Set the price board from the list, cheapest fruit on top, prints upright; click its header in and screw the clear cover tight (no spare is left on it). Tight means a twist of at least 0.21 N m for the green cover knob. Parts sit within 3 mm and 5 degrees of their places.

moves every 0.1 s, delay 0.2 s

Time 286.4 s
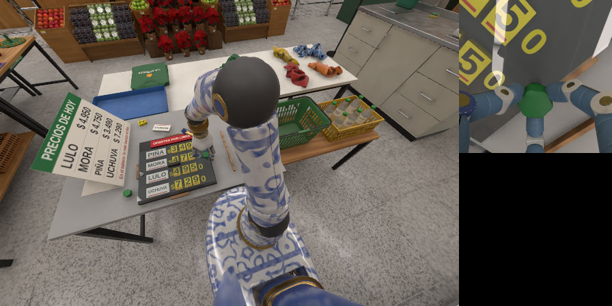C558 R472656344500600499588501547024t500480645i518509645m482510646e507538295

R499499500500553500500
R500499500500550500500
R500499500500532499500
R500499500500512499500
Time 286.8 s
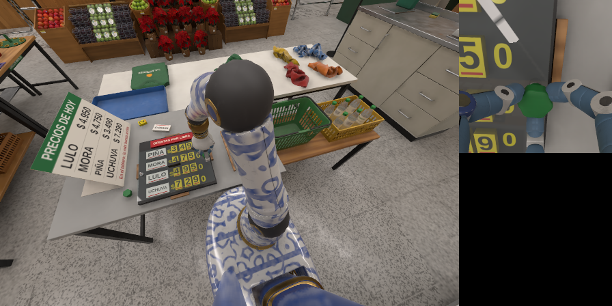C558 R472656344499600499596500472024t500480645i518509645m482510646e505539293

Rt500510495i484496492m515489491
Rt500508497i487497494m512491493
Rt500506498i490498496m509493495
R500499500500498500500t500502500i496499499m504498499
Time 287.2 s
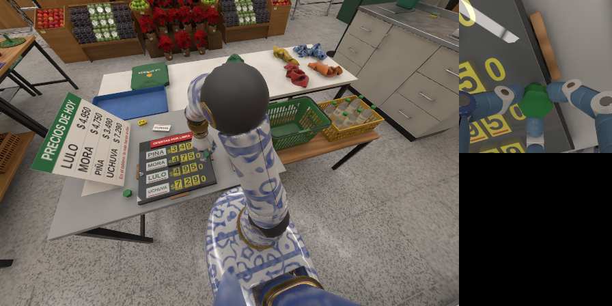C558 R472656344500600499584499446024t500480645i518510645m482510646e504539292

R500499500500496500500t500499500i500499500m501500500
R500499500500489500500i501500500m499500500
R500500500500480500500t500498499i501500499m499501499
R500500500500465500500t500498499i502501499m499501499
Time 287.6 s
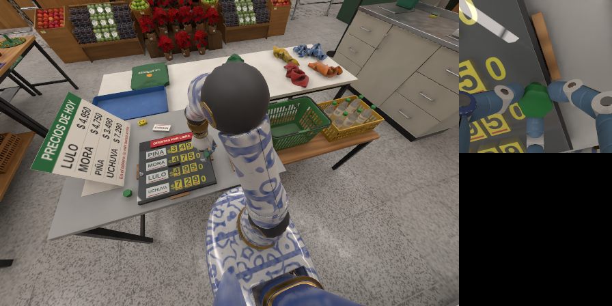C558 R472656344500600499586499448027t500479646i519511646m481511646e504539292

R500500500500452500500t500496500i503501500m498502500
R500499500500445501500i503501500m498502500
R500500500499443501500m499502500
R500500500499443500500m498502500
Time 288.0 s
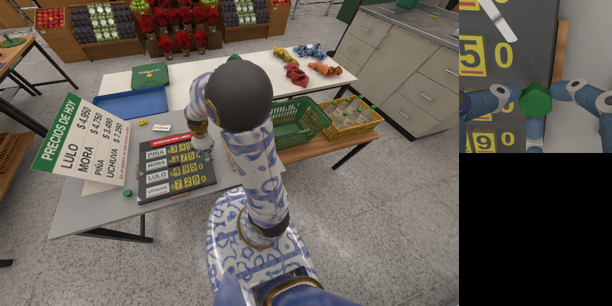C558 R472656344500600499600500494033t500476645i521512645m478511646e505539293

R500500500500443500500t500499501i502501501
R500500500500444500500t500498501
R500500500500444500500t500498501i502501501m499501501
R500500501500443500500
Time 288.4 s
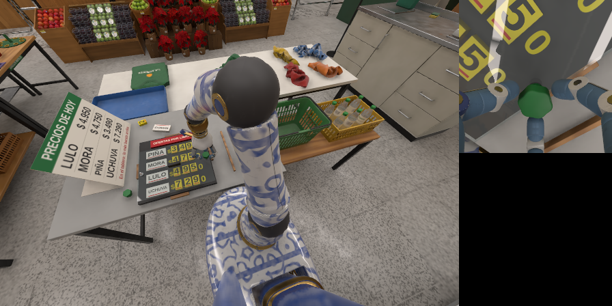C558 R472656344500600499572501570037t500474645i523513646m476514646e508538295

R501500500500443500500i501501500
R501500500499444500500t500499500
R500500500499444500500
R500500500500443500500
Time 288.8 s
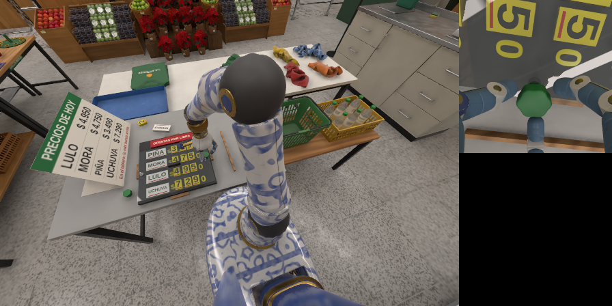C558 R472656344500600499497501600041t500472646i525514647m475515647e510538297

R500500500500443500500
R500499500500444500500
R500500500499444500500
R500500500499443500500
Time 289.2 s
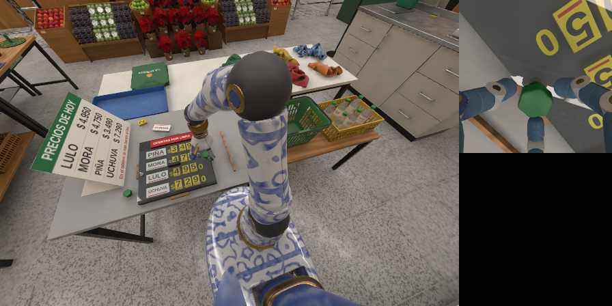C558 R472656344500600500424500565042t500471646i525514646m475515647e513539299

R500500501500443500500
R500499500500444500500e510501508
R500500499500444500500
R501500500500444500500
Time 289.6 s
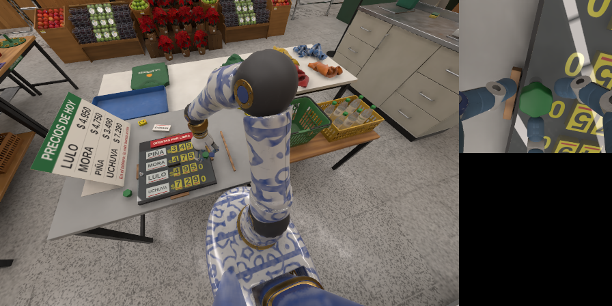C558 R472656344500600499401500487042t500471646i525514646m475515647e516539301

R500500500500443500500
R500500500499443500500
R500500500499444500500
R500500500500444500500
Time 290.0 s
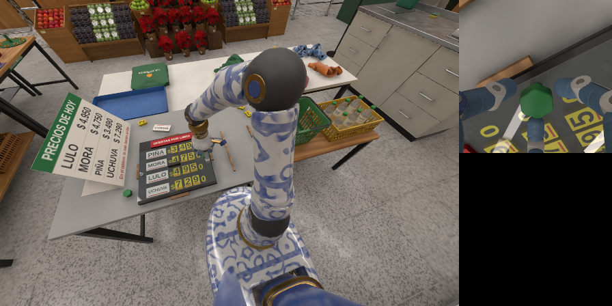C558 R472656344500600500442499418042t500471646i525514646m475515647e520540305

R500500500500447500500
R500500500500466500500
hold
hold
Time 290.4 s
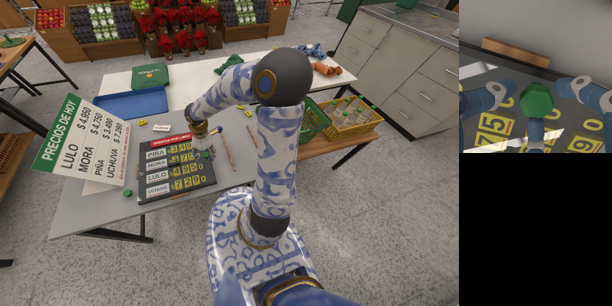C558 R472656344500600499520499402042t500471646i525514646m475515647e524541309

hold
R501500500500502500500t500502500i498499500m503498499
R501500500500504500500t500508500i493496500m505497499
R500500500500508500500t500511500i491495500m505497500
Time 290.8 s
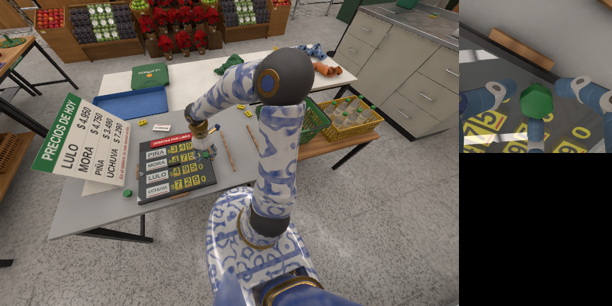C558 R472656344500600499530499405042t500471646i525514646m475515647e525541309

R500500500500514500500t500505500i496498500
R500499500500529500500t500502500i500501500m504497500
R500499500500544500500t500504498i494497497m505497497
R500500500500552500500t500511495i486492493m512492493
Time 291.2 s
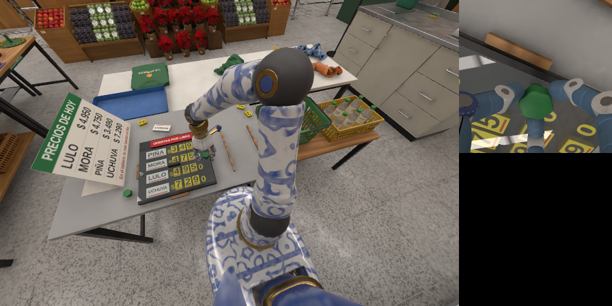C558 R472656344500600499519499402029t500479647i520511647m479512647e524541308

R500500500500553500500t500516492i480488489m518488489
R500499500500553500500t500516492i479488488m518488489
R499499500500553500500i480489489
R499499500500553500500
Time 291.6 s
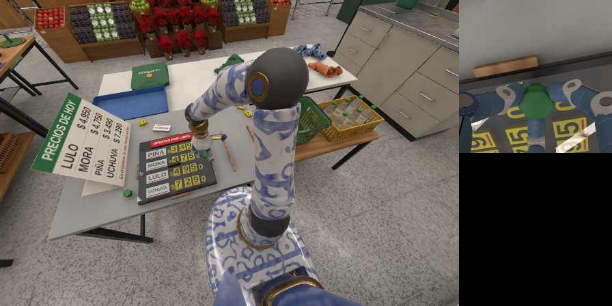C558 R472656344500600499451499413024t500481646i518510646m482511645e520540305

R499499500500553500500m517488490
R499499501500553500500
R499499501500553500500
R499499501501553500500
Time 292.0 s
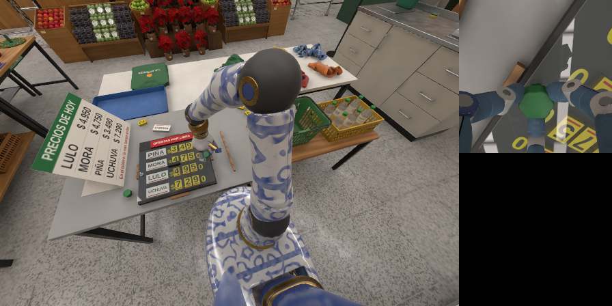C558 R472657344500600499404499473024t500481646i518510646m483511645e517539303

R499499501501553500500
R500498501500553500500
R500498501500553500500
R499499501501553500500
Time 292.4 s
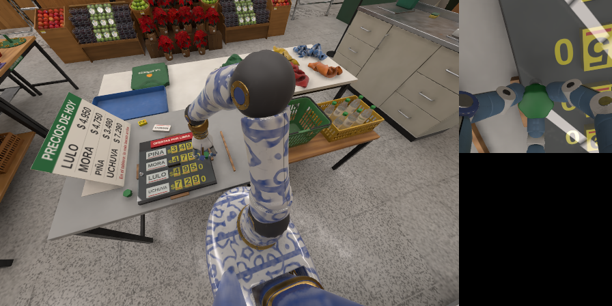C558 R472657344500600499412500548023t500481646i518509646m483510645e514539300

R499499501501553500500
R500498501500553500500
R500498501500553500500
R500499501501553500500
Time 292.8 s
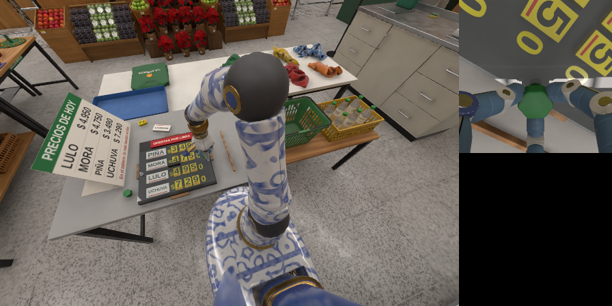C558 R472657344500600499472501596023t500481646i517509646m482510645e511539298

R500499501501553500500
R500499501500553500500
R500499501500554500500
R500499500500553500500
